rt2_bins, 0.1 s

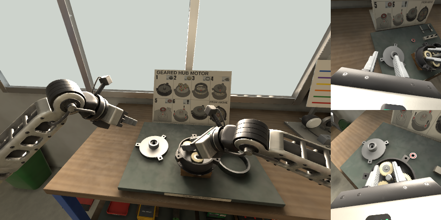R 469 -42 107, 50 54 -67, 73 -68 0, 36. L 496 177 175, 63 -33 -70, -47 -88 0, 44. Base. Camera 130 9 441, 86 8 -51, 10 -100 0

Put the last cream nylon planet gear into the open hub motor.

0 128 128 128 128 128 128 147 128 128 128 128 128 128 154 128 128 128
